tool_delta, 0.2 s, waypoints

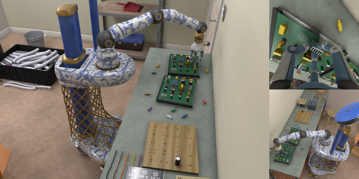R 436 884 1497, -1 100 -1, -13 -1 -99, 15, tips 0 -15 146, 13 8 146, -15 9 146. Base. Camera 940, 0 61 79, 100 0 0

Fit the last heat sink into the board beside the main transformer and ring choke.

R500500500500500500503t500499500i502501500m498501500 B500500500
